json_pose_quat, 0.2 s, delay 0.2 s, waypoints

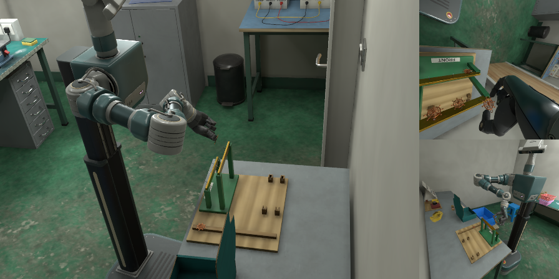R 370 91 1004, 85 2 -53, -40 68 -61, 20, tips 17 22 107, 17 69 108, 6 45 63, -10 43 57, -22 42 52. Base. Camera 956 -1072 1938, -38 72 -58, 91 40 -10
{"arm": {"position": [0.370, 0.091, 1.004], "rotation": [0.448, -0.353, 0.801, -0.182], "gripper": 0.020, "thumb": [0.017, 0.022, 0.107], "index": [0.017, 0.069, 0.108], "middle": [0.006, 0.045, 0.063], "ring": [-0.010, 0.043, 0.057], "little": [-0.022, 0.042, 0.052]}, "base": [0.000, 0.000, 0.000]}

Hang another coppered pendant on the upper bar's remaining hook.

{"arm": {"position": [0.376, 0.090, 0.967], "rotation": [0.551, -0.338, 0.730, -0.223], "gripper": 0.005, "thumb": [0.017, 0.027, 0.106], "index": [0.018, 0.062, 0.105], "middle": [0.006, 0.045, 0.062], "ring": [-0.011, 0.043, 0.056], "little": [-0.021, 0.042, 0.051]}, "base": [0.000, -0.001, 0.000]}
